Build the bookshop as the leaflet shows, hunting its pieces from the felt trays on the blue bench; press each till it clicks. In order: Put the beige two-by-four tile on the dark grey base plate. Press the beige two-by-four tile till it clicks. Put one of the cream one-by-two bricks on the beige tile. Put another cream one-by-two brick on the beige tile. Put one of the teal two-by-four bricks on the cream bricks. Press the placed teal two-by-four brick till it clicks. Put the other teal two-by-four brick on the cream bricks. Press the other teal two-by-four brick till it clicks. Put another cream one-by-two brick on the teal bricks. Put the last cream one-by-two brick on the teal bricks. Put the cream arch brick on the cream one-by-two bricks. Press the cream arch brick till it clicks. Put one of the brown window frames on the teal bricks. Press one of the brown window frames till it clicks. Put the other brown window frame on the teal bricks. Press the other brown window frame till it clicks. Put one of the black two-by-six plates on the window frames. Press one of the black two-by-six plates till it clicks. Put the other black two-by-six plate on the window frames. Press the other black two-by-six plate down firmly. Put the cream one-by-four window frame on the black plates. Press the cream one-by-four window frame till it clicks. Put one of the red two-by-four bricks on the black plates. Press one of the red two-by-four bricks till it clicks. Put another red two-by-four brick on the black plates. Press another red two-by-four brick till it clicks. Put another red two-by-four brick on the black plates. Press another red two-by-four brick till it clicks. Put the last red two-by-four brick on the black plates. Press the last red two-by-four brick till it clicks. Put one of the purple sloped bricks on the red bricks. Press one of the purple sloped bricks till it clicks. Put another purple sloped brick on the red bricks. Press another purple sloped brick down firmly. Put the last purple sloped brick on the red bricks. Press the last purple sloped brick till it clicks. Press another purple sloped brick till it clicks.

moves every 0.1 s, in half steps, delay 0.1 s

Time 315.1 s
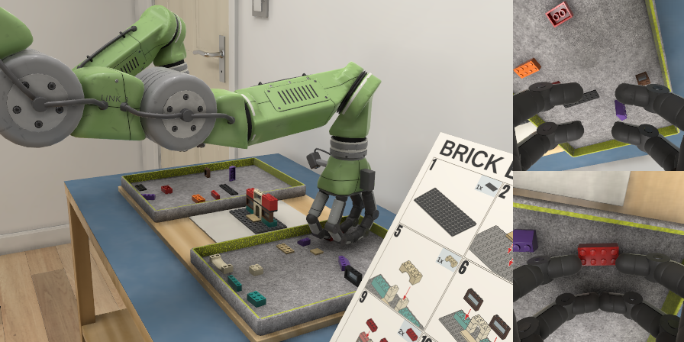C518 R539602471500600500578500563026t518480631i518521630m482506630r482494630e473538430 L469582541524597500496500600024t519520631i518480630m482480630r482520630e397554500

R498478499t500505498i500493497m500494497r500506497
R498470499t500506497i500492497
R498466499i500491496m500493496r500507496
R496468498
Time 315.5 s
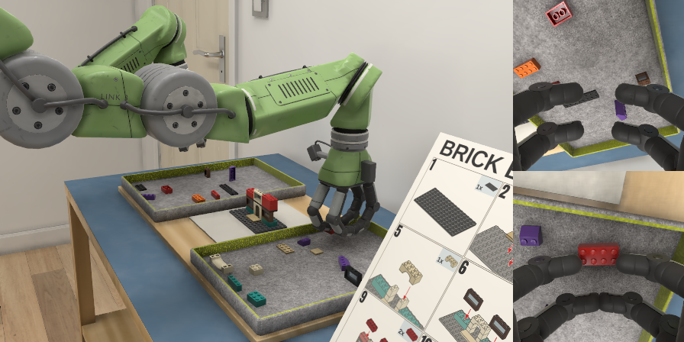C518 R539598471500600500578500563025t518480631i518521631m482506630r482494630e473537430 L469582541524597500496500600024t519520631i518480630m482480630r482520630e397554500

R496478498
hold
hold
hold
R488486510500488500500
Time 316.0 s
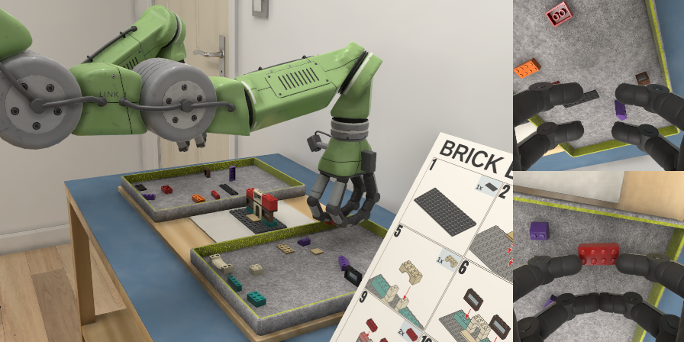C518 R539595471500600500578500563025t518480631i518521631m482506630r482494630e473535430 L469582541524597500496500600024t519520631i518480630m482480630r482520630e397554500

R474472525500472500500
R455458544500450500500
R439452557500434500500
R429452567500422500500
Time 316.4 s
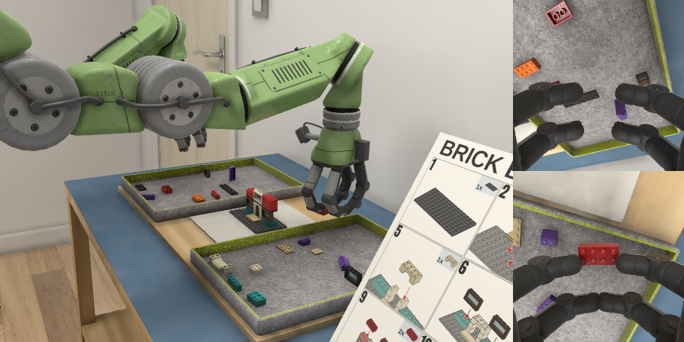C518 R534590476500600500565500576025t518480631i518521631m482506630r482494630e471534432 L469582541524597500496500600024t519520631i518480630m482480630r482520630e397554500

R424462573500416500500
R422476577499412502500
R420492576499410502500
R424506573499412502500
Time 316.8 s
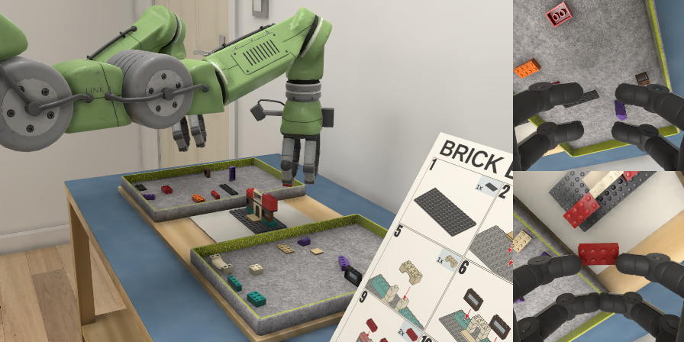C518 R520583491501600500512500599025t518480631i518521631m482506630r482494630e464533438 L469582541524597500496500600024t519520631i518480630m482480630r482520630e397554500

R432520566500420500500
R451528547500446500500
R472530524500470500500
R490520506
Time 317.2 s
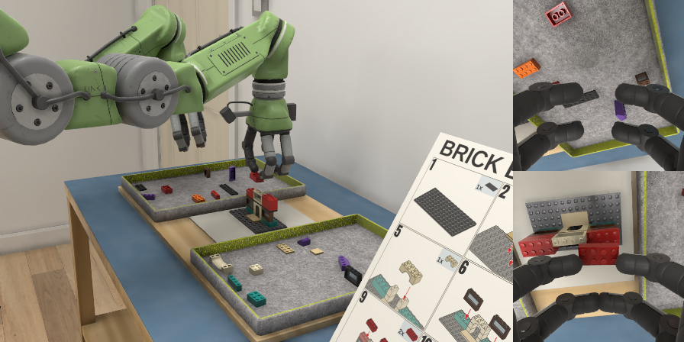C518 R506586504501600499459501591025t518480631i518521631m482506630r482494630e458535445 L469582541524597500496501600024t519520631i518480630m482480630r482520630e397554500

hold
hold
hold
R501508494
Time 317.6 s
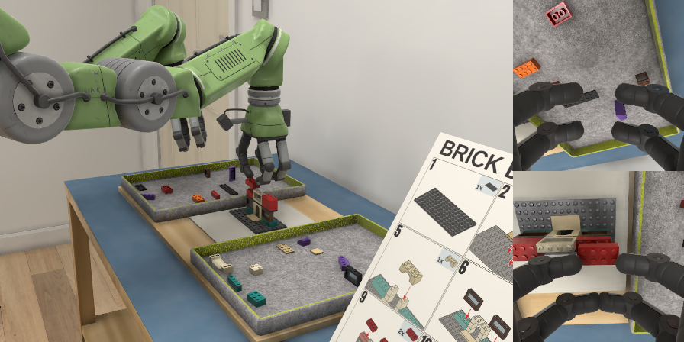C518 R505589506501600499455501589025t518480631i518521631m482506630r482494630e458537445 L469582541524597500496501600024t519520631i518480630m482480630r482520630e397554500

R500514491503500499500
R500512491
hold
R500500496
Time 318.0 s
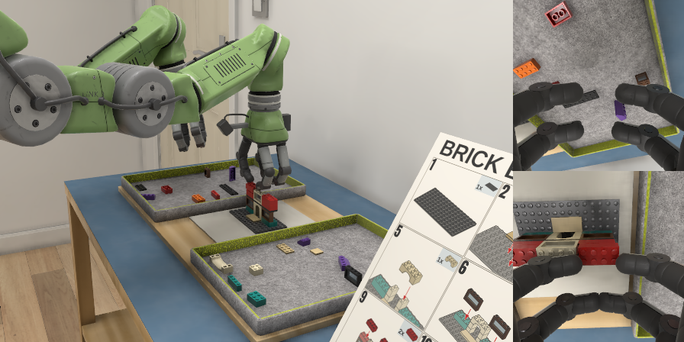C518 R505591505501600500455500589025t518480631i518522631m482506630r482494630e457538444 L469582541524597500496501600024t519520631i518480630m482480630r482520630e397554500

R502500496
hold
R500500496
R497500496
hold
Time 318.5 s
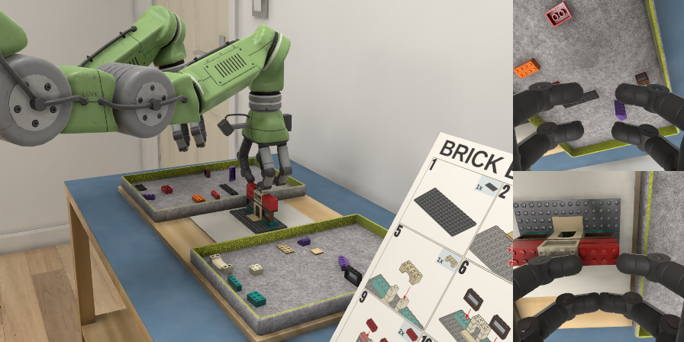C518 R506591504501600500455500589025t518480630i518522631m482506630r482494630e457538444 L469582541524597500496501600024t519520631i518480630m482480630r482520630e397554500

hold
R498504499
hold
R498502499
R499500497t500505498i500493498m500494497r500506497
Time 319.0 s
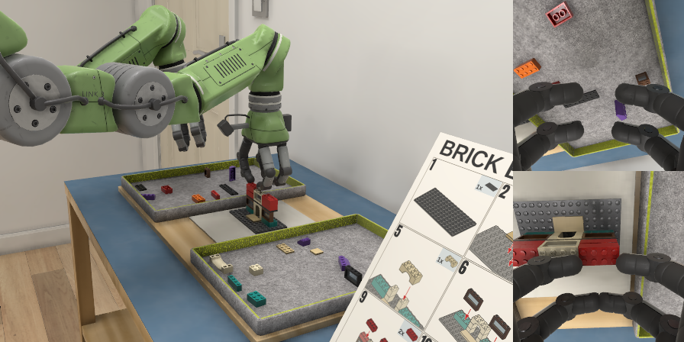C518 R506591504501600500455500589026t518480630i518522631m482506630r482494630e457538444 L469582541524597500496500600024t519520631i518480630m482480630r482520630e397554500

Rt500502499i500498499m500498499r500502499
R499500497500500500500t500499500i500501500m500501500r500499500
Rt500498500
Rt500497500i500502500m500502500r500498500
Rt500496500i500503500m500502499r500498499
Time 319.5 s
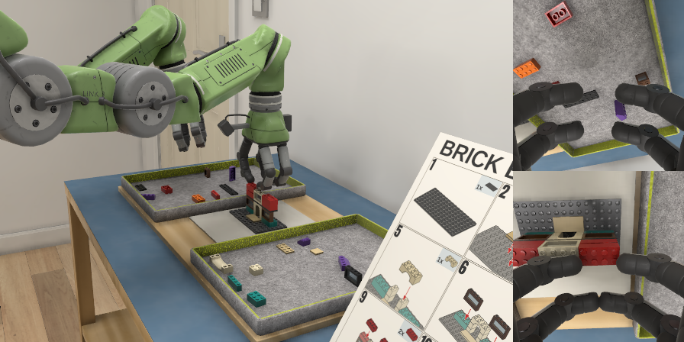C518 R506591504501600500455500589027t518480630i518522631m482507631r482493630e457538444 L469582541524597500496501600024t519520631i518480630m482480630r482520630e397554500

Rt500494500i500506500m500507500r500493500
Rt500490501i500509500m500517500r500483500
Rt500490502i500506500
Ri500502500r500488500
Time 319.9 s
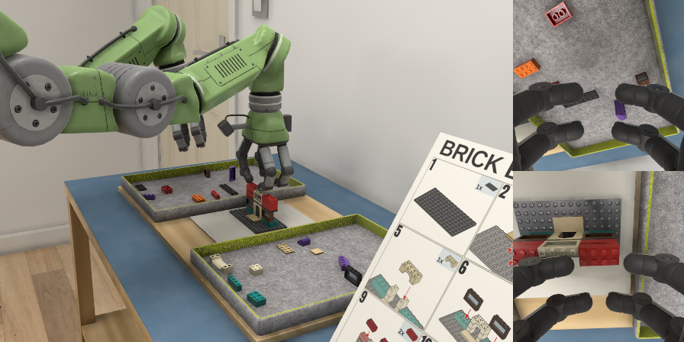C518 R506591504501600500455500589041t518473629i518529631m482517630r482483630e457538444 L469582541524597500496501600024t519520631i518480630m482480630r482520630e397554500

Ri500498500
Rt500497502i500496500
R499500497t500499502i500496500
Ri500497500
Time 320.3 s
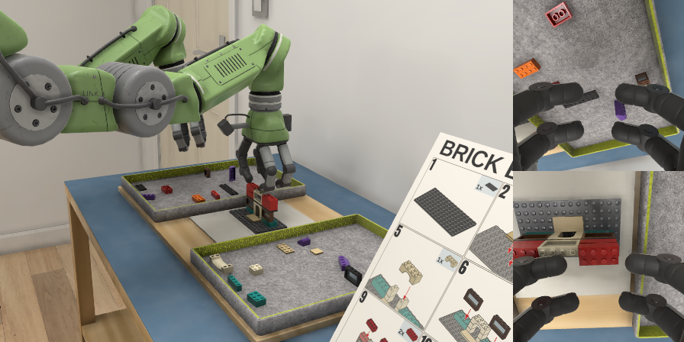C518 R506591504501600500455501589044t518468630i518528631m482525630r482475630e457538444 L469582541524597500496501600024t519520631i518480630m482480630r482520630e397554500

Rt500500501
Rt500501501
hold
Rt500502501
hold
Rt500502501
R498500499
R498494499t500502500
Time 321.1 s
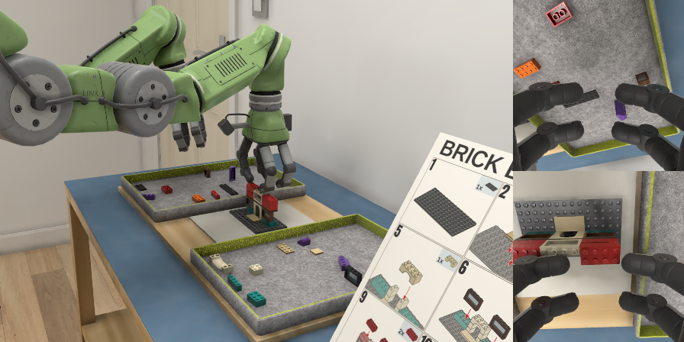C518 R506590504501600500455501589039t518471631i518526631m482525630r482475630e458538444 L469582541524597500496501600024t519520631i518480630m482480630r482520630e397554500

R496488498t500505500i500497500m500497500r500502500
R494488499t500507499i500495500m500495500r500505500
R490494497502500501500i500495500
R490498497t500504499i500495500m500495500r500505500
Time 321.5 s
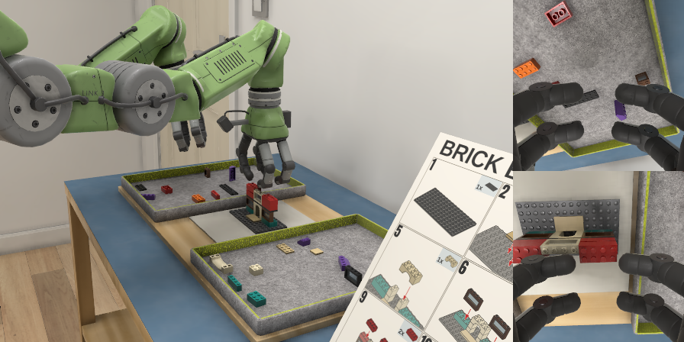C518 R505589505501600500455500589031t518476631i518523631m482522630r482477630e457538444 L469582541524597500496501600024t519520631i518480630m482480630r482520630e397554500

Rt500503500i500495500m500495500r500505500
Ri500495500m500495500r500505500
Rt500503500i500495500m500495500r500505500
Rt500504500i500495500m500495500r500505500
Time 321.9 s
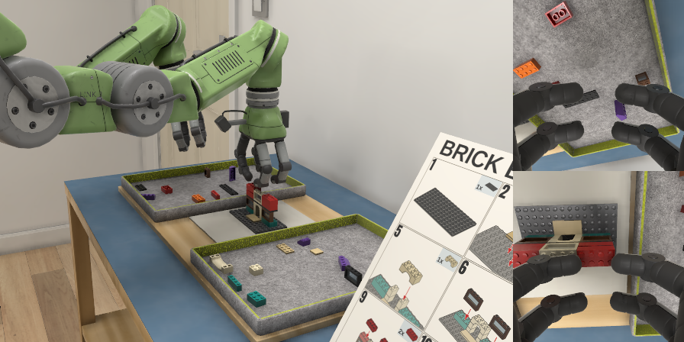C518 R504589504500600500455500589022t518480631i518517631m482517630r482483630e457538444 L469582541524597500496501600024t519520631i518480630m482480630r482520630e397554500

Rt500504500i500495500m500495500r500505500
R499498497t500504500i500495500m500495500r500505500
Rt500504500i500495500m500495500r500505500
Rt500504500i500495500m500495500r500505500
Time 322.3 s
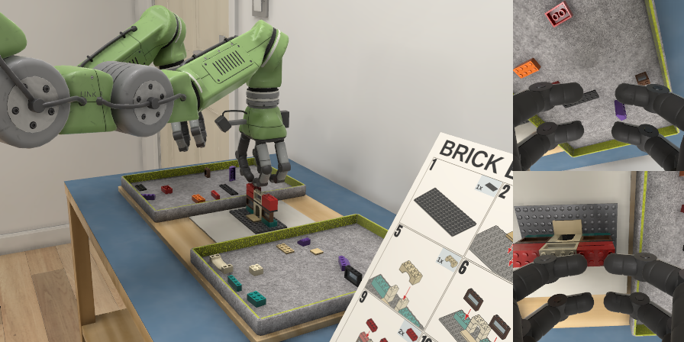C518 R504589504500600501455500589011t518485631i518512631m482511630r482488630e457538444 L469582541524597500496501600024t519520631i518480630m482480630r482520630e397554500

R499500497t500505500i500495500m500495500r500505500
R499508497t500505500i500495500m500495500r500505500
R497518496t500505500i500496500r500504500
R496532494t500505500
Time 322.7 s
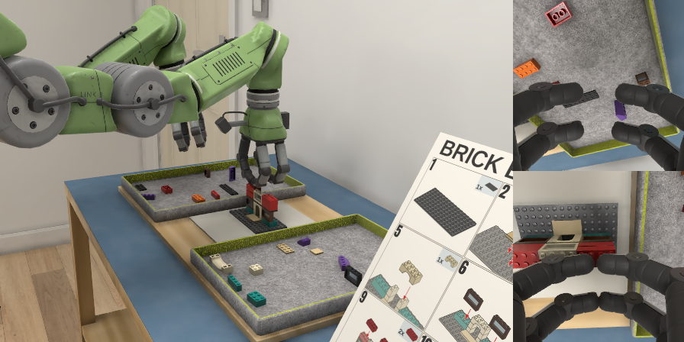C518 R504590504501600501455500589000t518491630i518506631m482506631r482493631e457538444 L469582541524597500496501600024t519520631i518480630m482480630r482520630e397554500

R494544490
R494546490t500503501
R493538492
R496514495t500501503
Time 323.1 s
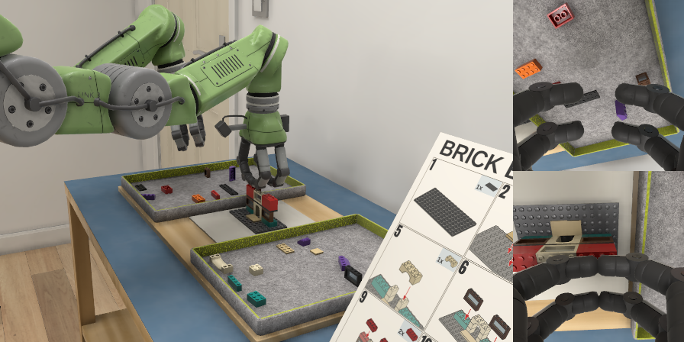C518 R505591504501600502455499589000t518494627i518506628m482506632r482493632e457539444 L469582541524597501496500600024t519520631i518480630m482480630r482520630e397554500

R496490498t500495503i500505503m500505499r500495499
R498476499t500488503i500511502m500510499r500490499
R498468499t500486502i500514501m500513499r500487499
R496468495i500510500
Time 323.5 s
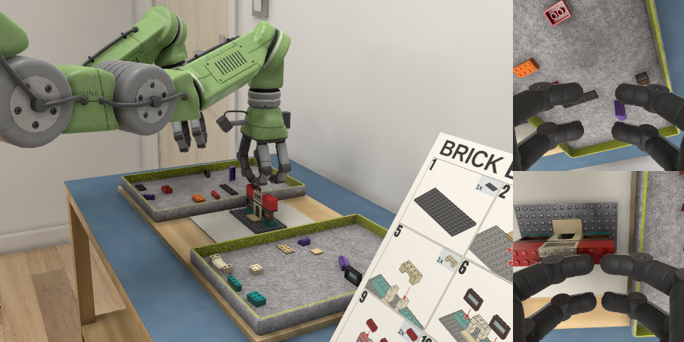C518 R505588505500600500455500589010t518487631i518512630m482512631r482488631e457537444 L469583541524597500496501600024t519520631i518480630m482480630r482520630e397554500

R496474495t500496499
R499482497t500499499
R501490498
hold
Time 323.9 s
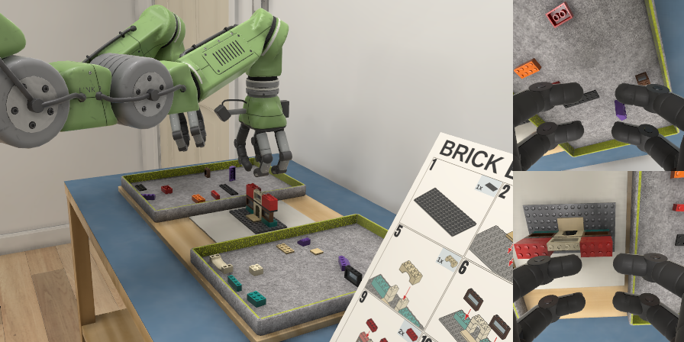C518 R504584504501600501455500589024t518480630i518520631m482520631r482480630e457535444 L469582541524597500496500600024t519520631i518480630m482480630r482520630e397554500

hold
hold
hold
R508496484499504502500t500495500i500505500m500505500r500495500
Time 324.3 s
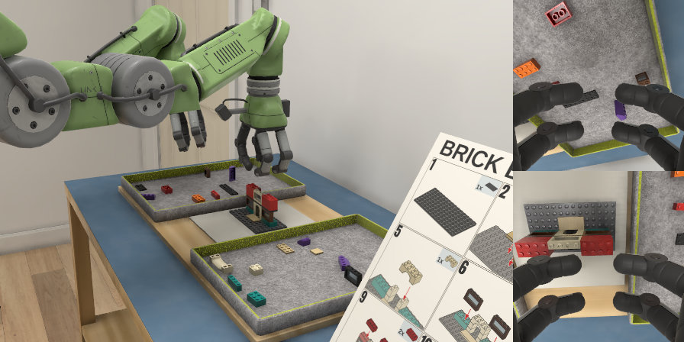C518 R504584504500600501455500589024t518480631i518520631m482520631r482480630e457535444 L469582541524597500496501600024t519520631i518480630m482480630r482520630e397554500

R519494467501510503500t500490500i500511500m500511500r500489500
R535494446502516505500t500486505i500516506m500516506r500484506
R544496428503520508500t500486510i500516512m500516512r500484512
R554498413503526508500t500484515i500517515m500516515r500484515
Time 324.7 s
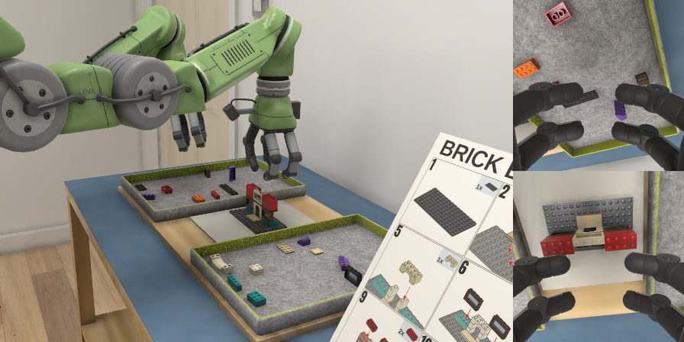C518 R509583497498600501462498592047t518468633i518531634m482532634r482468634e459535441 L469582541524597500496501600024t519520631i518480630m482480630r482520630e397554500

R559502407503528508500e529504452
R561506403503528508500e534506452
R561512403502528510500e535504453
R560516405502528510500e534502455
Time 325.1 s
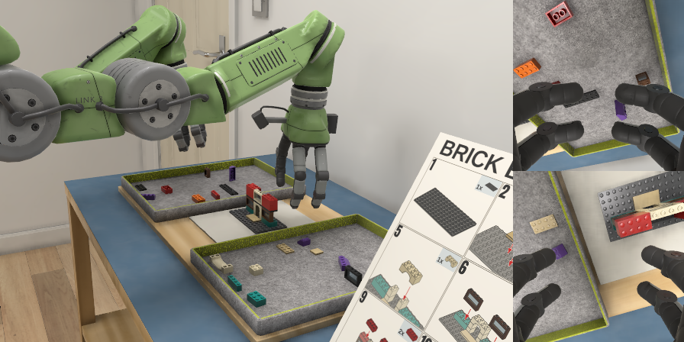C518 R521584478492600504481494598075t518455647i518546646m482545646r482455646e464535431 L469582541524597500496501600024t519520631i518480630m482480630r482520630e397554500

R558522409503528508500e535502457
R554522417504526506500
R545524426502522505500
R533518445502516505500
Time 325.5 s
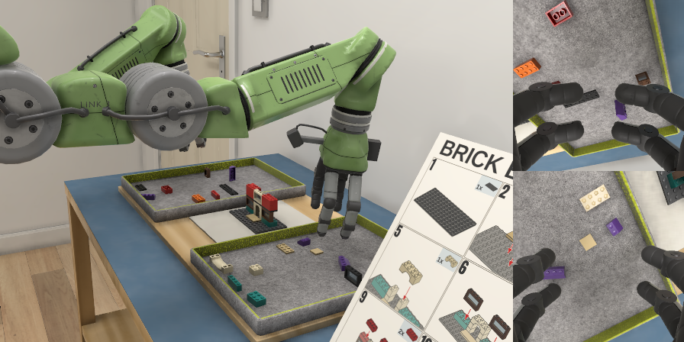C518 R533589461487599509500491600075t518455647i518546647m482545647r482455647e471536422 L469582541524597500496501600024t519520631i518480630m482480630r482520630e397554500

R521512464501510503500
R509506482
hold
R498498499
